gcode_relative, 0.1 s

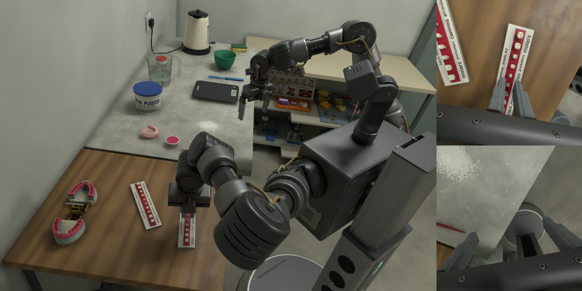R 453 60 121, 0 0 -100, 0 -100 0, 110. L 210 495 42, 15 -9 -98, -54 -84 0, 14. Base. Camera -297 838 774, 61 -51 -61, -58 -81 10

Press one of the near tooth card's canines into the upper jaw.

T2 G91 G1 X0.3 Y0.3 Z-3.0
